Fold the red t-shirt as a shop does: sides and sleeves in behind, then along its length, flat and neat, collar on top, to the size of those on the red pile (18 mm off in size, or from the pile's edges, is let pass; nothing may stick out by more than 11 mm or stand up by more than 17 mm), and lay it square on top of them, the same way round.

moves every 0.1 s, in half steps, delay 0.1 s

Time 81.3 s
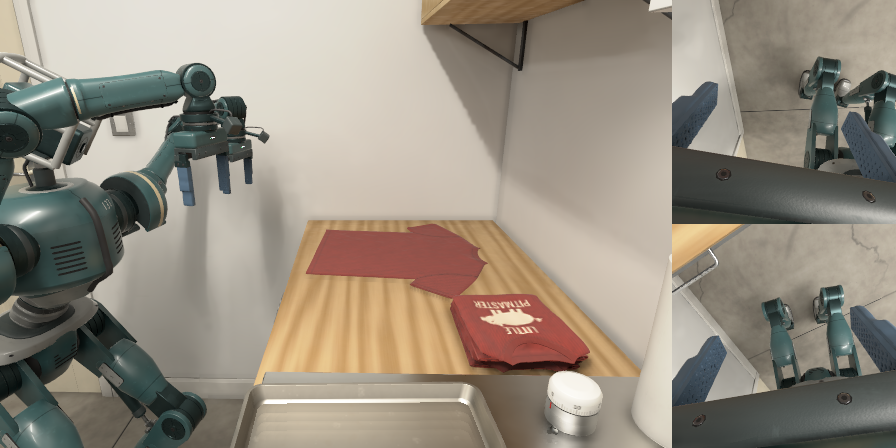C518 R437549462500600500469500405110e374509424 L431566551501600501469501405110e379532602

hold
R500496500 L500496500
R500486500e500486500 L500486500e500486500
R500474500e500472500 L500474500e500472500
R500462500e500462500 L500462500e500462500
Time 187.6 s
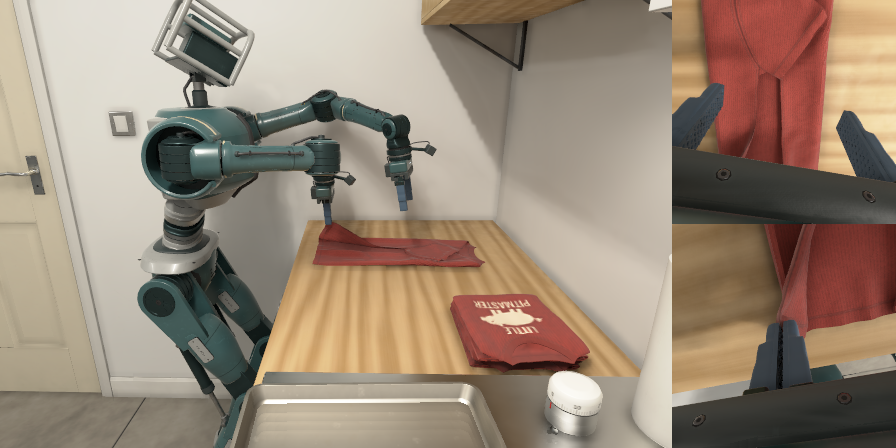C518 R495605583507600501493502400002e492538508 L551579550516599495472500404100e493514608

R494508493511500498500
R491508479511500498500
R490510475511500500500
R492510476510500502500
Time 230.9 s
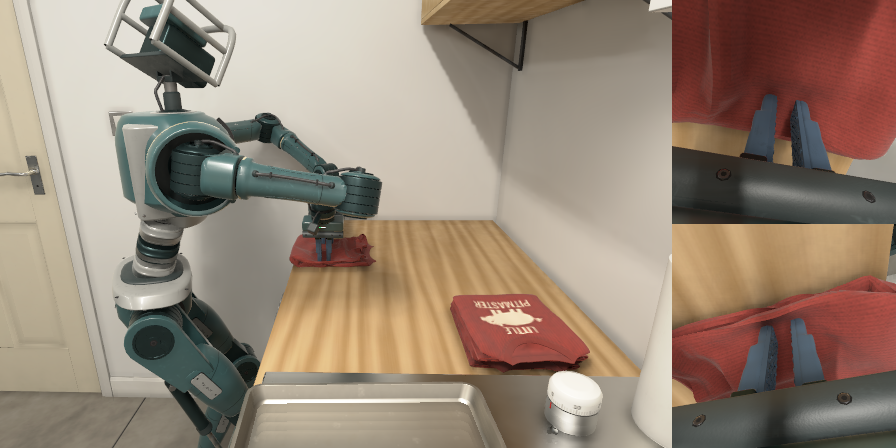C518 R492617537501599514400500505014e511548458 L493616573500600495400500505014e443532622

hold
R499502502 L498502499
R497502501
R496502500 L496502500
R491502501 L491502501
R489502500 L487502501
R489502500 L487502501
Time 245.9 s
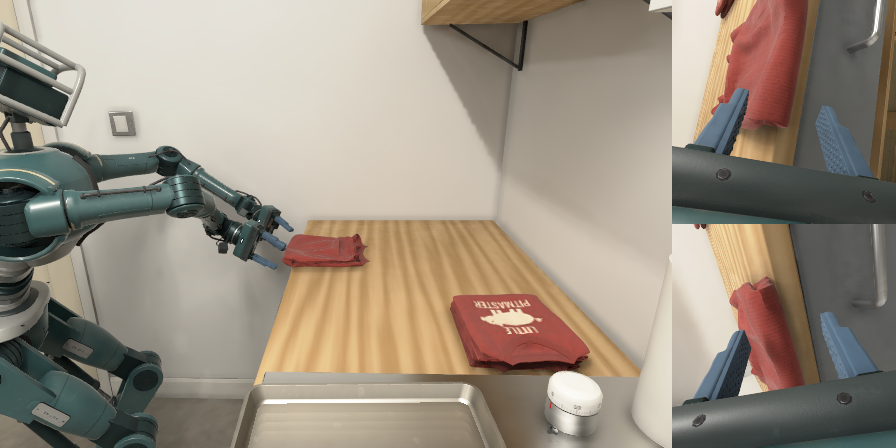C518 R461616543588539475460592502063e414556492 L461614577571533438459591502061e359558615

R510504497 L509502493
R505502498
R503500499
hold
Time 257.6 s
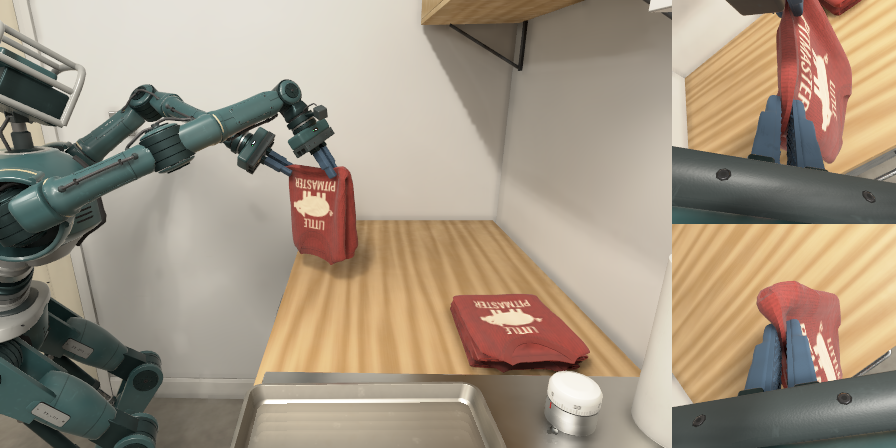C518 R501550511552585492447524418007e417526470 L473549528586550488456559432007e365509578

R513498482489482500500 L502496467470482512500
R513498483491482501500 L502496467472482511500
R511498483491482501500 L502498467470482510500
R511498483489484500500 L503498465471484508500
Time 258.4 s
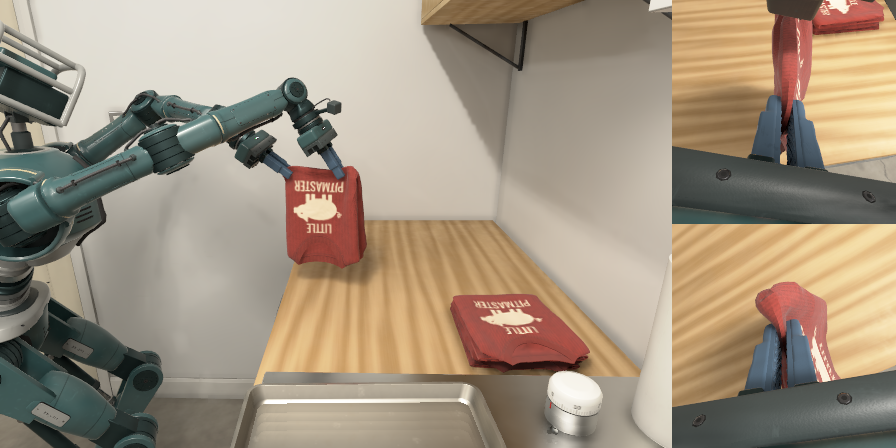C518 R505549504552585493470511405007e418526466 L474548514580558484470516406007e371512568

R509500482492484499500 L502498467468484505500
R508498484492484499500 L504498467469484503500
R508498484492486499500 L503498469470486501500
R506498483493486497500 L502498471470488501500
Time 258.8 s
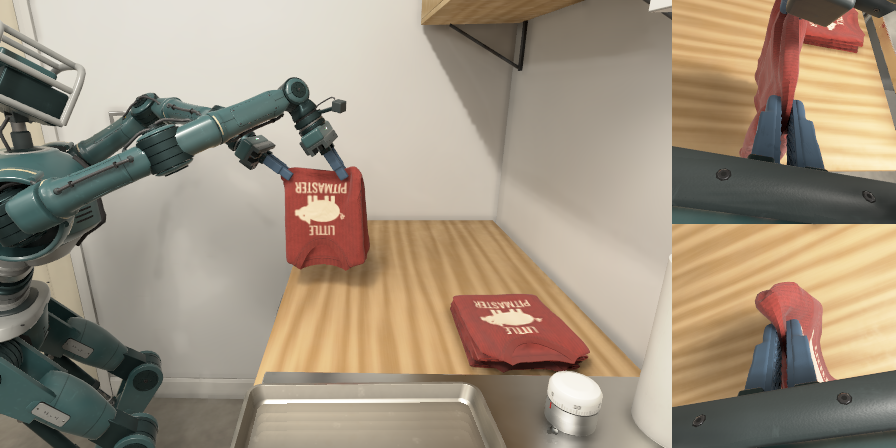C518 R506549500553585494481505402007e419526463 L475548507580557481481493402007e372514564

R506500483493488497500 L502498473471488502500
R506500483494488498500 L502498473474488501500e500498483
R506500485494490498500 L502498473477490500500
R504500484496490499500 L501498475478492500500
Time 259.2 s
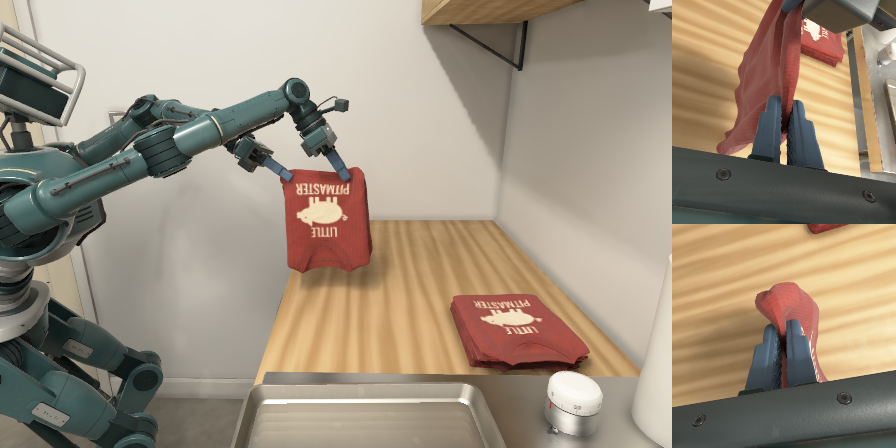C518 R508549497554584495490501401007e419526458 L475548501581554477490473404007e373515561

R504500484496492499500 L500498477478492500500
R505500487496492499500 L501498479481492499500
R505500487496492499500 L501500479481492499500
R502500488496492499500 L501500481483494500500
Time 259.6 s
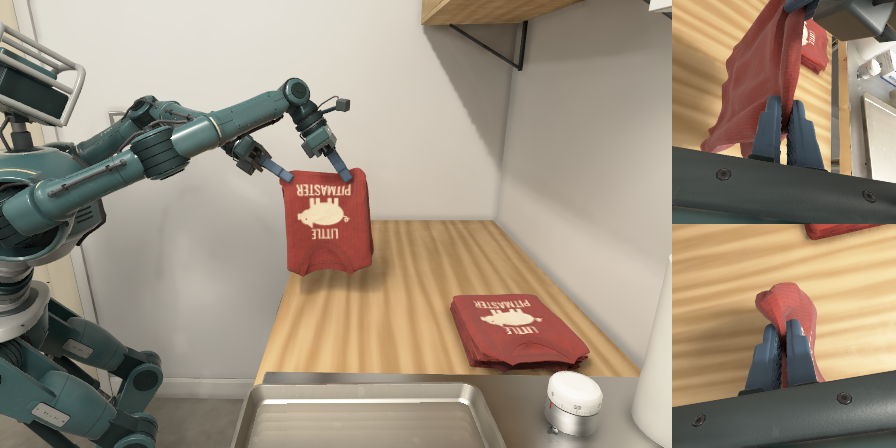C518 R508549493554584496496498400007e420526454 L476548496582551474497459409007e374516558

R502500488497494497500 L499500480483494500500
R504500489497494497500 L499498480484494498500
R504500489498494499500 L500500483485496499500
R504500489498496499500 L499500485487496500500
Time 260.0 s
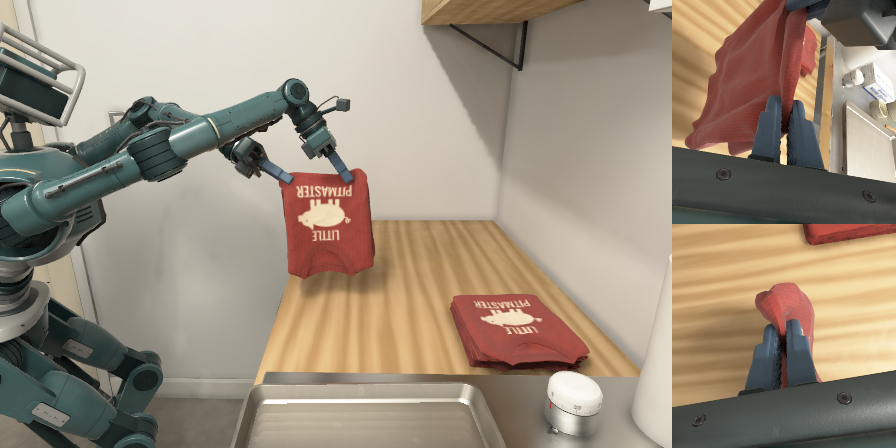C518 R509549491555583497501496400007e420526451 L476548492583548472501448415007e374516556

R504500491498496499500 L499500485487496500500e496494488
R501500492499496497500 L499498485488496498500
R502500490499496497500 L499498487490496498500
R504500491 L498498489490498498500
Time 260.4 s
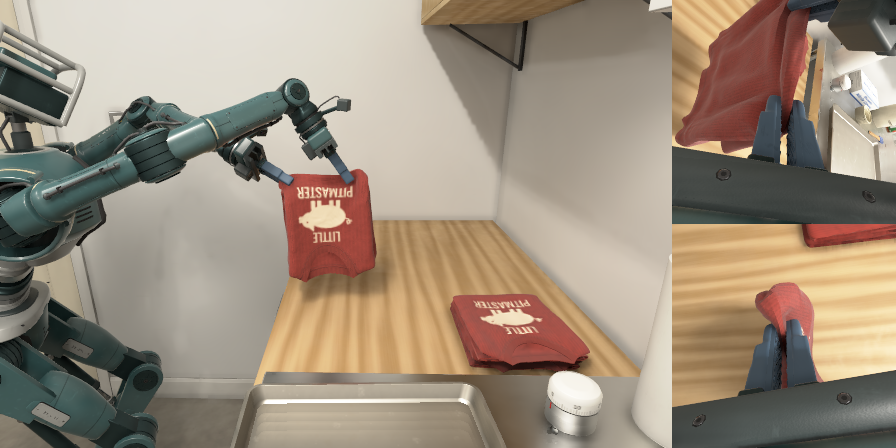C518 R509549488556583498504495400007e420526448 L476548489584545470504440420007e374516554

R503500493498496499500 L500498489490498498500e504506501
R502500494 L500500489492498499500e506510502
R502500494 L500500489494498498500e506510502
R502500494499498497500 L499500491494500498500
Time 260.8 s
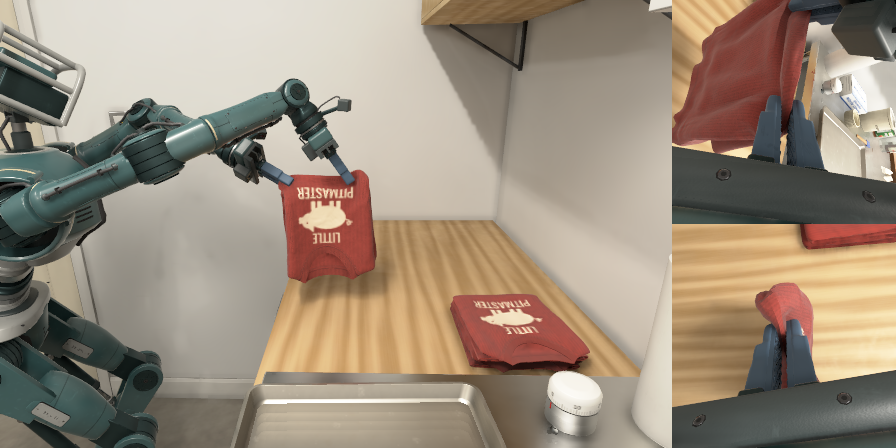C518 R509549487556583498506494400007e420526447 L477548487585543469505435424007e375517553

R502500494 L497500492494500498500
L498498495496500499500
R500500500500500500500
hold
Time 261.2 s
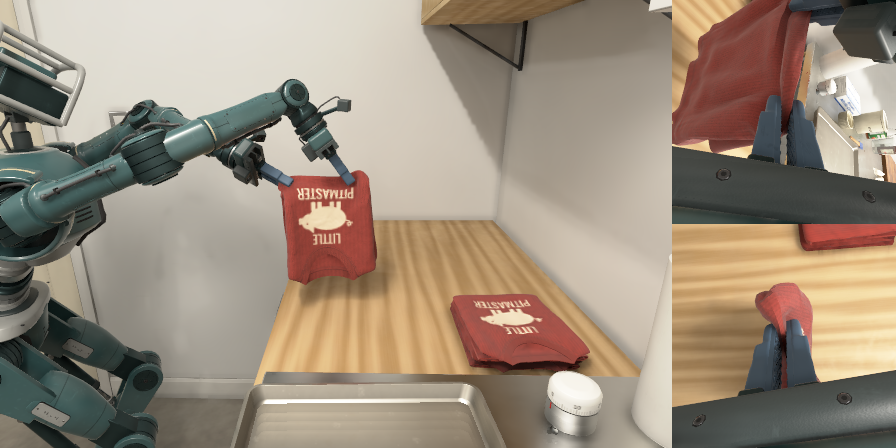C518 R509549486556583498507493400007e420526445 L477548485585541469505433426007e375518553

hold
hold
hold
hold
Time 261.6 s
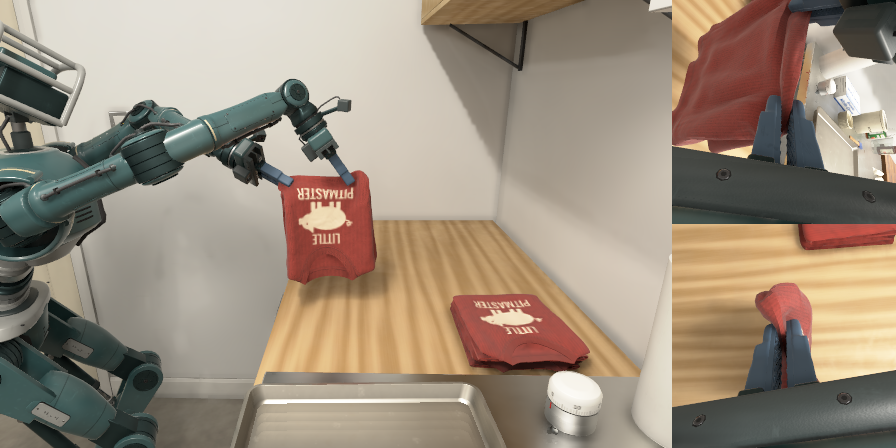C518 R509549486556583498507493400007e420526445 L477548485585541468505433426007e375518553

hold
hold
hold
hold
hold
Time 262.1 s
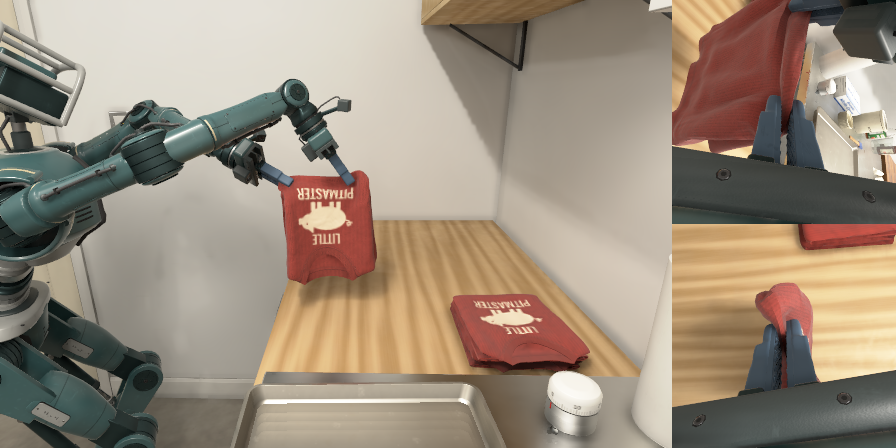C518 R509549486556583498507493400007e420526445 L477548485585541468505433426007e375518553

hold
hold
hold
R499500502 L500498500
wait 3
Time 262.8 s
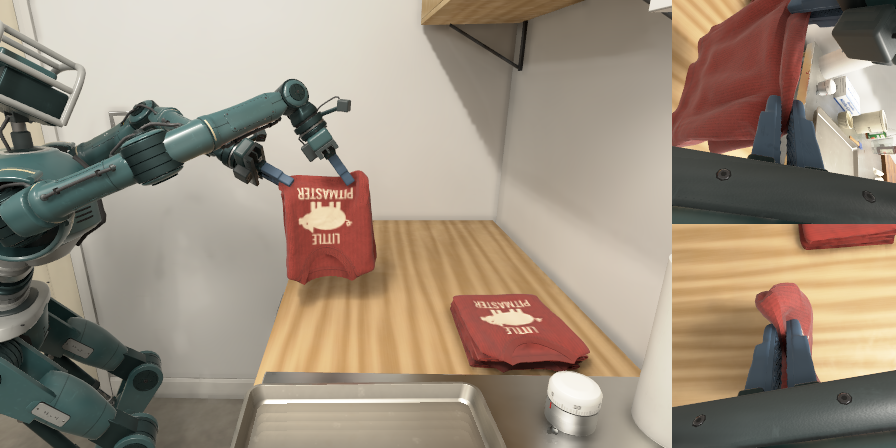C518 R509549486556583498507493400007e420526445 L477548485585541468505433426007e375519553

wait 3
B501500500
B502498500
B505494499
L500500500 B508490498
B512486497
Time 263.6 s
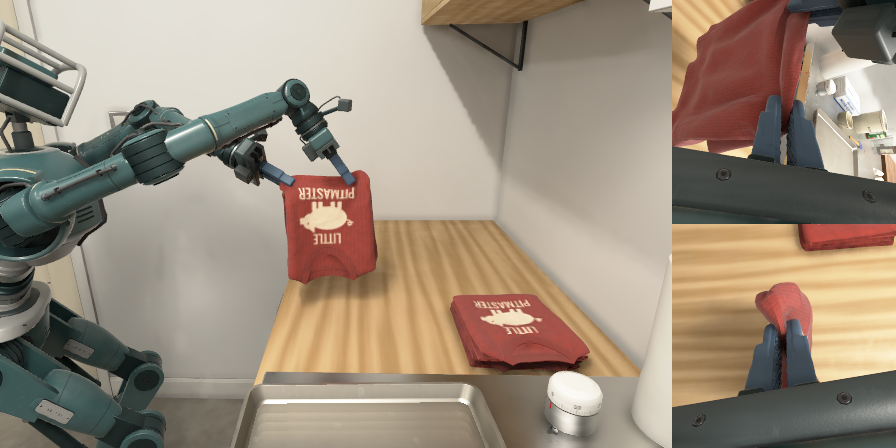C518 R510549485556583498507493400007e421526444 L478548485585541468505433426007e376519553

R502500501 B515483496
B518479495
B521475495
B524472494
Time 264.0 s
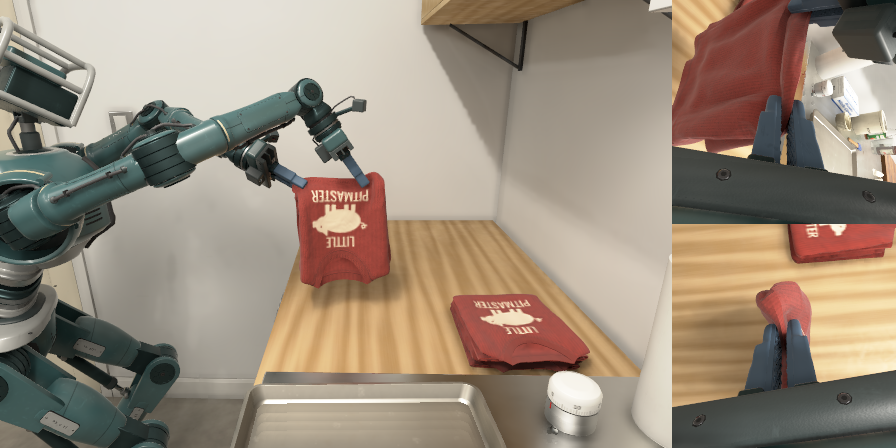C518 R518549478556583497505493400007e428526439 L486548479585541467504433426007e385519548

B526469493
B528467493
B529465493
B531463492
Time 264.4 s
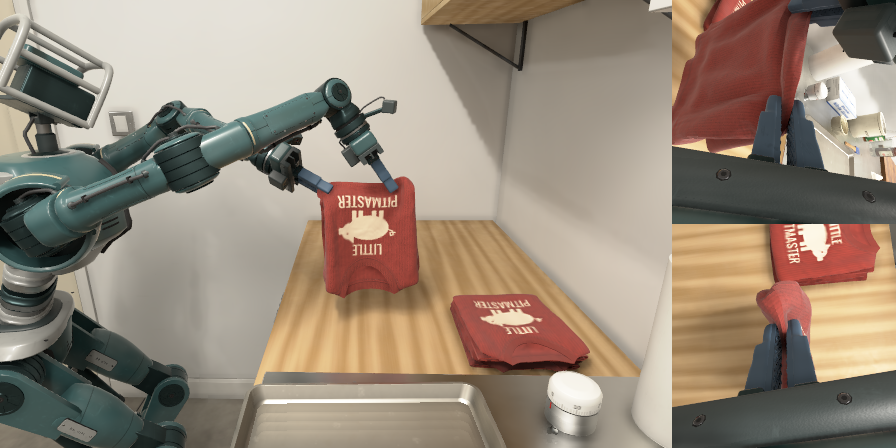C518 R532549466556583496504493400007e442526428 L500548467584541466502433426007e401519538

B532462492
B533461492
B533461492
B533461491
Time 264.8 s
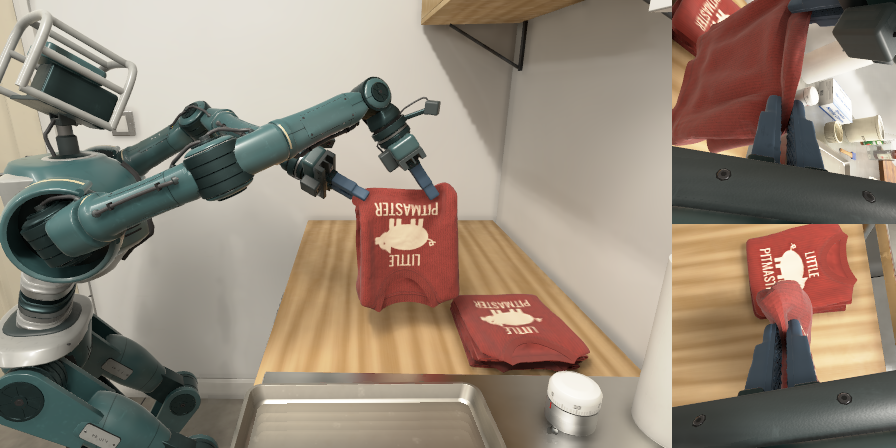C518 R550549451556583495501493400007e459526415 L518548453584541464501433426007e420519526

B533461491
B533461492
B531463492
B529465492
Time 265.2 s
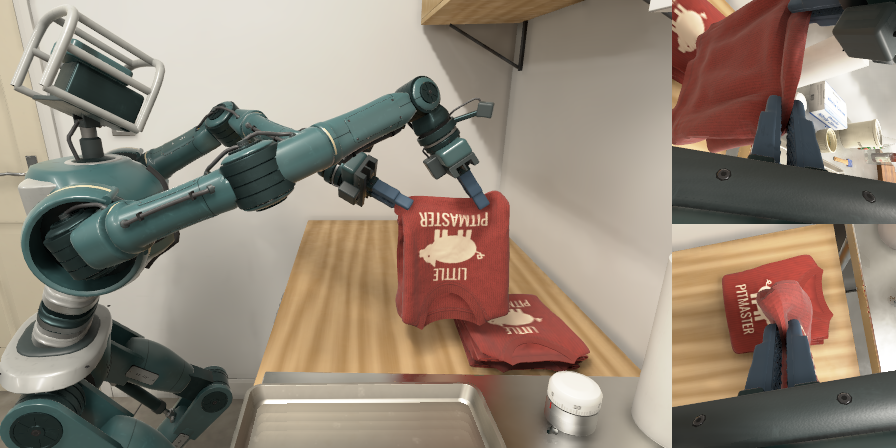C518 R568549434556583494499493400007e476526401 L536548437583541462499433426007e440519512

B528467493
B526470494
B524472494
B521475495
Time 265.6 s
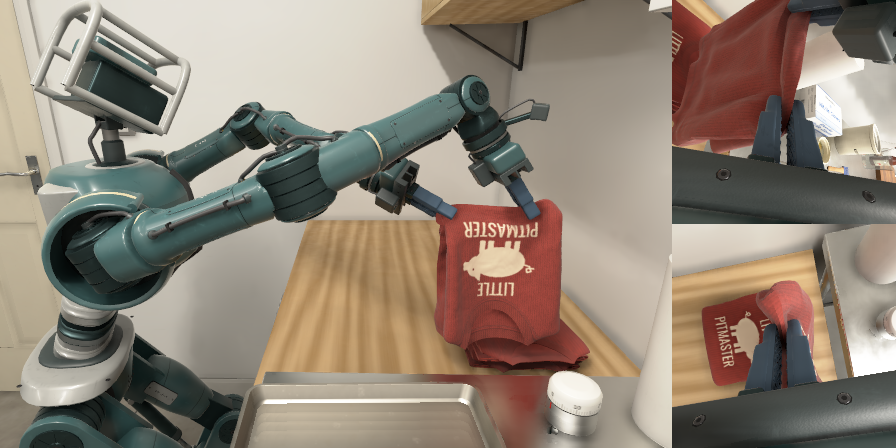C518 R583549420556583492497493400007e490526389 L551548423582541460497433426007e457519501

B518478495
B516482496
B512486497
B509490498
